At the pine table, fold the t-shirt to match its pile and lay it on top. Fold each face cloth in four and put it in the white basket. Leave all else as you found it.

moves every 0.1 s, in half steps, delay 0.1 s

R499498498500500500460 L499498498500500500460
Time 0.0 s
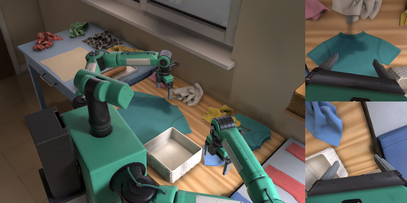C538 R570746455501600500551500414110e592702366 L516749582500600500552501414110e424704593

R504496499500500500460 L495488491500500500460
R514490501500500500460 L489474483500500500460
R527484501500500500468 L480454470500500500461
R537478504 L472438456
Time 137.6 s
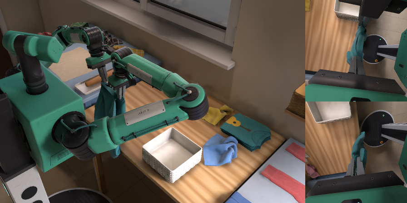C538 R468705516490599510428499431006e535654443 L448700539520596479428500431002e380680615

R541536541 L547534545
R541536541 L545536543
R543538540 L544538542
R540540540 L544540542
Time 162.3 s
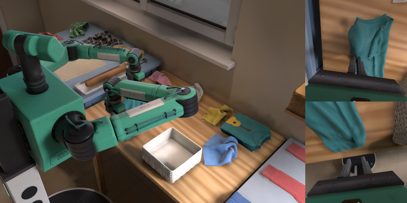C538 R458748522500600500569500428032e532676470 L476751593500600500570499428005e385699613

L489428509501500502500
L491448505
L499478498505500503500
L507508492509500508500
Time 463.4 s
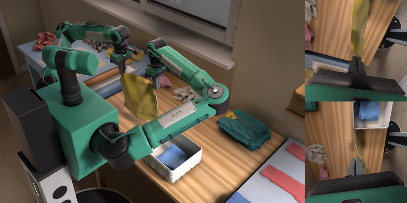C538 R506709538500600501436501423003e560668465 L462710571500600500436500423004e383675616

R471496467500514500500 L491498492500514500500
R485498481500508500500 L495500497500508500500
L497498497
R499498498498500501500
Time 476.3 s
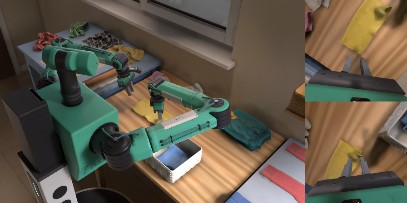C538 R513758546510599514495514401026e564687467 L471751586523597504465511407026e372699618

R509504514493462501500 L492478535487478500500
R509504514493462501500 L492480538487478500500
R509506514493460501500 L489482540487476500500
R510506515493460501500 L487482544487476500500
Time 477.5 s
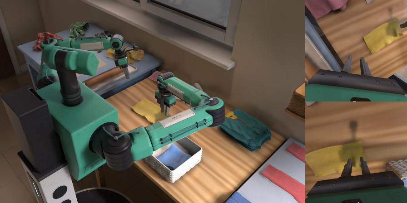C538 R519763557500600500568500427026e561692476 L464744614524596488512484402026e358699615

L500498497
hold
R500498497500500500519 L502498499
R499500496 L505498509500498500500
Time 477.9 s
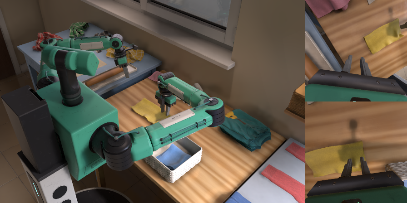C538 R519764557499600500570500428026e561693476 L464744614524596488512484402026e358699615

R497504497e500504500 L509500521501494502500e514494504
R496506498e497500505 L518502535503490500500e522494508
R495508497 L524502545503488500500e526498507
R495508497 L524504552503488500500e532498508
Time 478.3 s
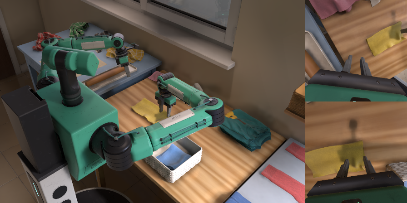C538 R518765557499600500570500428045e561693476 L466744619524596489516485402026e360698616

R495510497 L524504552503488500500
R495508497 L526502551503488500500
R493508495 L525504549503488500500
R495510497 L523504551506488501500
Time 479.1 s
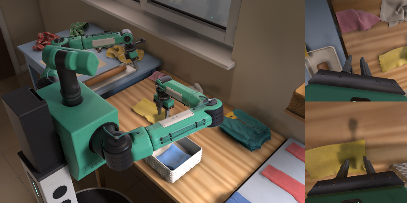C538 R516769557499600500570500428045e560695477 L476747642524597497533488406026e373699618

R496504498 L514500527503492500500
R497502497 L507498515
L503498503
R500498497
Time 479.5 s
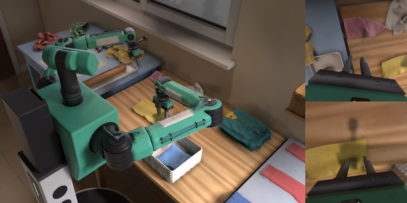C538 R515770557500600500570500428045e560695478 L479747649524597499538490408026e378699619

hold
R500500497
R500512497
R500524497
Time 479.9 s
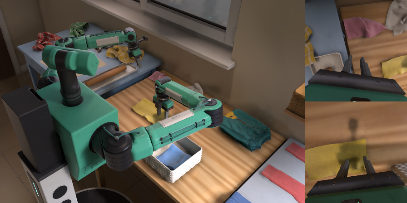C538 R515770556499600500570500428045e560695478 L479747649524597499538490408026e378699619

R499528498
R499526498
R499516498502500499500
hold
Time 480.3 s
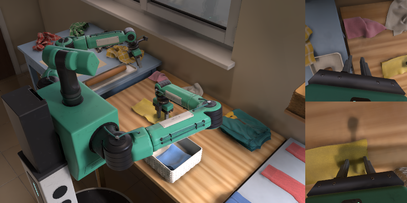C538 R515776557500600500570500428045e560698478 L479747649524597499538490408026e378699619

hold
R500508497
R500508497500500500490
R500508497500500500490
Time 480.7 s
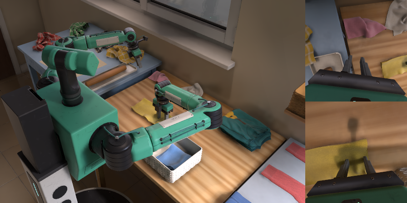C538 R516776557500600500570500428045e560698478 L479747649524597499538490408026e378699619

R500508497500500500490
R499508496500500500490
R499508496500500500490
R499508496498500501490
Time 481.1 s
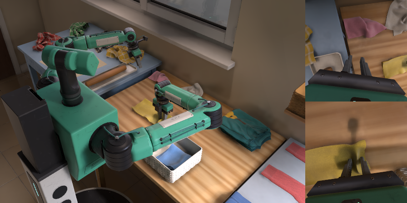C538 R515776557500600500570500428026e560698478 L479747649524597499538490408026e378699619

R499508496498500501490
R499508496500500500491
R499508496500500500492
R499508496500500500495
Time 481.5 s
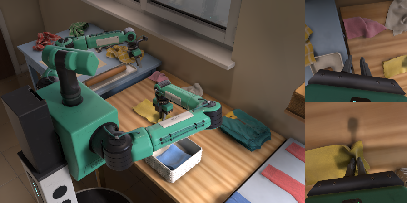C538 R515776557500600500570500428009e560698478 L479747649524597499538490408026e378699619

hold
hold
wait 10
R499504496
R499498498
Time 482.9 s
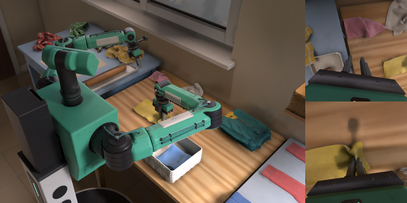C538 R515776557500600501569500428006e560698478 L479747649524597499538490408026e378699619

R497490500
R496482501
R494478502
R494476502
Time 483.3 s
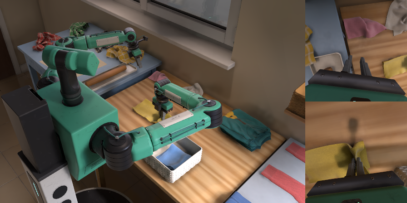C538 R515773557500600500569500428005e560698479 L479747649524597499538490408026e378699619

R496478501
R497484500
R499492498
hold
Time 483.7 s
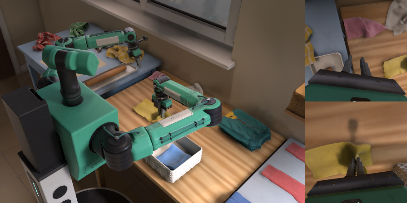C538 R514770558500600500570500428005e559696479 L479747649524597499538490408026e378699619

hold
hold
hold
R502500496
hold
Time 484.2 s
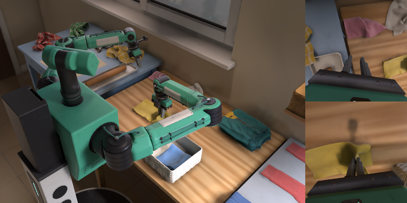C538 R514770558500600500569500428005e559695479 L479747649524597499538490408026e378699619

hold
hold
hold
R500508497
R500516497
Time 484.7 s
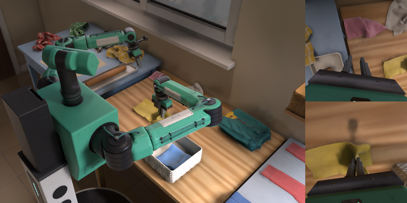C538 R514770558500600500569500428005e559695479 L479747649524597499538490408026e378699619

R499522498
R499518498
R500512497
hold
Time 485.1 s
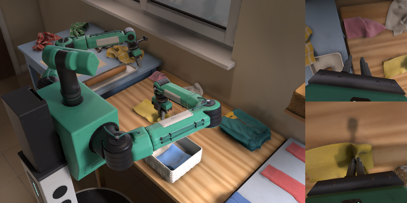C538 R514774558500600500569500428005e559698480 L479747649524597499538490408026e378699619

hold
hold
R499498498500500500525
hold
hold
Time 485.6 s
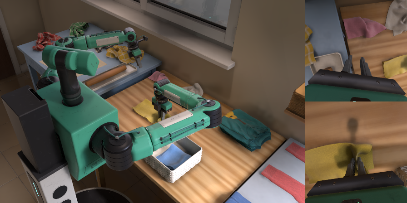C538 R514774558500600500569500428019e559698479 L479747649524597499538490408026e378699619

hold
hold
hold
R500492497500500500520
R500484497501500502500
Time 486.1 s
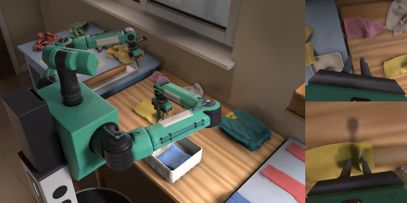C538 R514774558500600500569500428032e559698480 L479747649524597499538490408026e378699619

R502476496
R505474493501500502500
R510478490503500503500
R511486486
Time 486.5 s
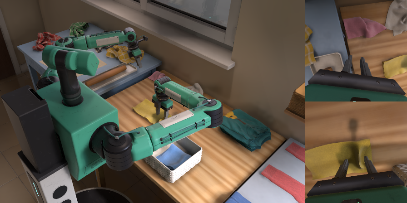C538 R515770557499600501569501428050e560696478 L479747649524597499538490408026e378699619

R513494484501500502500
R510496487501500502500
R505498491
hold
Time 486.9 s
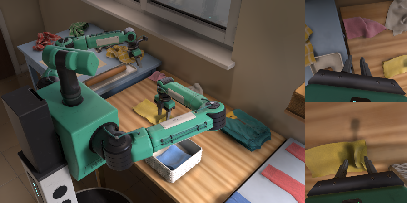C538 R517769555497600502569503428050e562696474 L479747649524597499538490408026e378699619

hold
hold
R503506497500500500506
R505514496
R505518496
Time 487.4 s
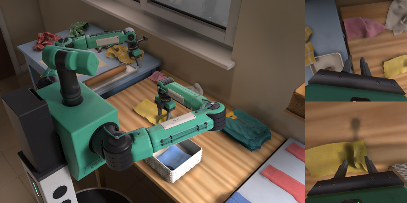C538 R518770555497600502569503428056e562696474 L479747649524597499538490408026e378699619

R505516496
hold
R500502497
hold
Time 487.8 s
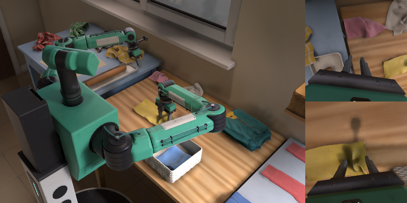C538 R518773554497600502569503428056e563698473 L479747649524597499538490408026e378699619

hold
R500508497e498500504
R500516497
R500520497
R499520498
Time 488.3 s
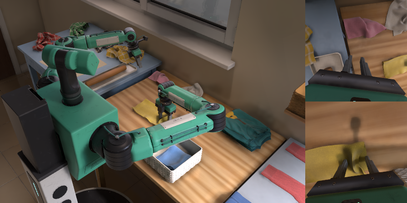C538 R518775554498600502569503428056e562698474 L479747649524597499538490408026e378699619

R499512498
hold
R500508497500500500500
hold
R500508497500500500490
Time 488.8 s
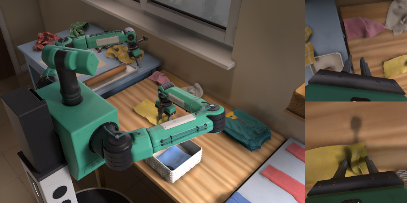C538 R518776554497600503570504428056e562699474 L479747649524597499538490408026e378699619

R500508497500500500490
R500508497499500498490
R501508494499500498490
R501508494499500498490
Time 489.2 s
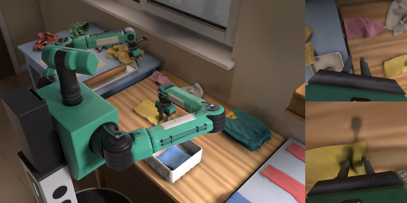C538 R518776555497600503570504428037e562699474 L479747649524597499538490408026e378699619

R501508494500500500490
R502508496497500500490
R503508495497500500490
R503508495499500498490
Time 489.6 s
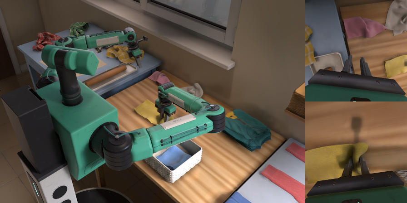C538 R518776555497600503570504428019e562699474 L479747649524597499538490408026e378699619

R502510493499500498491
R502510493499500498492
R501510494499500498493
R502510496497500500494
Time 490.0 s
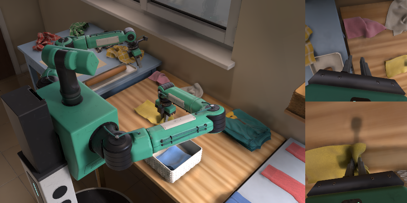C538 R518776554497600503570504428010e562699473 L479747649524597499538490408026e378699619

R502510496497500500495
hold
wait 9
R500504497499500498500
R499496498
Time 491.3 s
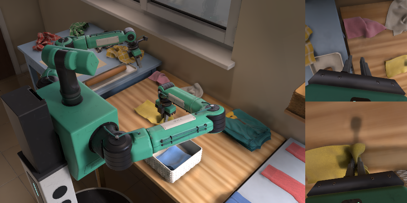C538 R518776554497600503570504428009e562699474 L479747649524597499538490408026e378699619

R497486503497500497500
R492476506496500495500
R488468510495500494500
R484464513494500492500
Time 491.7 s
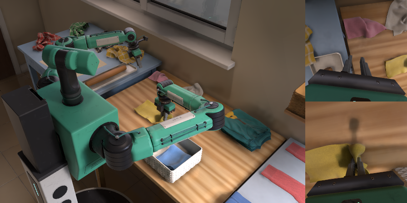C538 R517773555500600500570500428008e561697475 L479747649524597499538490408026e378699619

R483460517491500492500
R475460520491500492500
R473462524490500490500
R473468524490500490500
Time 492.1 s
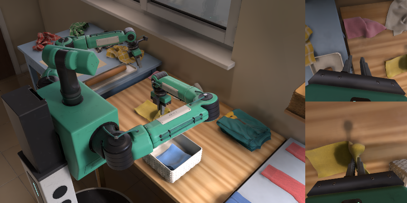C538 R513765560505600494570492429008e557692483 L479747649524597499538490408026e378699619

R475474526491500489500
R473476524491500489500
R478482520492500491500
R483488514495500494500
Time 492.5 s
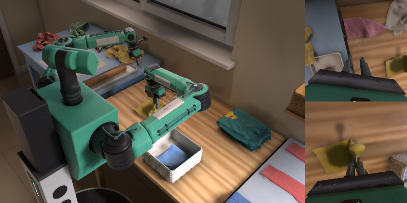C538 R507760565512598487569482429007e549688493 L479747649524597499538490408026e378699619

R492494506497500497500
hold
R500498497
hold
R499500498499500498500
